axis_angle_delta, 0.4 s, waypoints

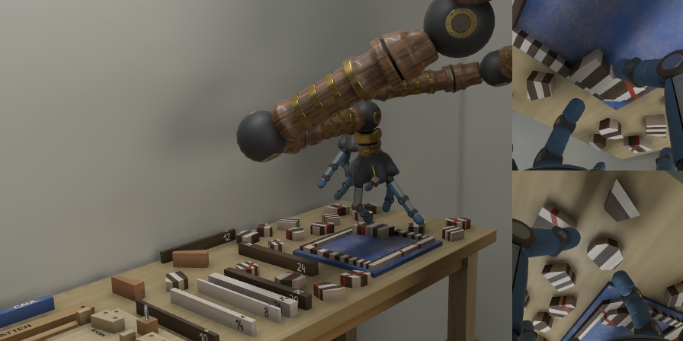R 731 -167 107, 0 0 -100, -99 15 0, 60, tips 0 -40 179, 146 0 158, 0 40 179, -146 0 158. L 517 -10 87, 7 -23 -97, -4 97 -23, 53, tips 0 37 179, 141 0 162, 0 -36 179, -143 0 160. Base. Camera -682 1308 590, 78 -59 -21, -61 -79 -4

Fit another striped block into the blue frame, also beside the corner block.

right position: -1.6 13.1 -0.4; rotation: -0.61 -0.31 0.73 0.3; gripper: 6.1; thumb: 0.0 0.0 0.0; index: 0.0 0.0 0.0; middle: 0.0 0.0 0.0; ring: 0.1 0.0 0.1
left position: -8.6 13.5 1.0; rotation: 0.14 0.03 0.99 7.5; gripper: 5.3; thumb: 0.0 -0.1 0.0; index: 0.5 0.0 -0.5; middle: 0.0 0.0 0.0; ring: -0.4 0.0 -0.4
base: 0.0 0.0 0.0
